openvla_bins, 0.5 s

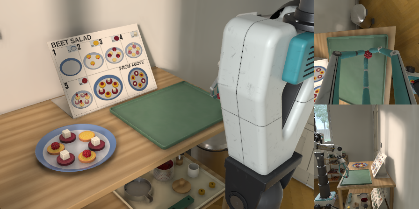R 247 -40 1331, -8 62 78, 13 79 -61, 21, tips 0 -13 197, 17 6 198, -18 7 198. Base. Camera 686, 2 -87 -49

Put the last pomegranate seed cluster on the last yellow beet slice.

44 136 91 130 102 114 9 128 128 128 128 128 128 128 128 128 128 128 128
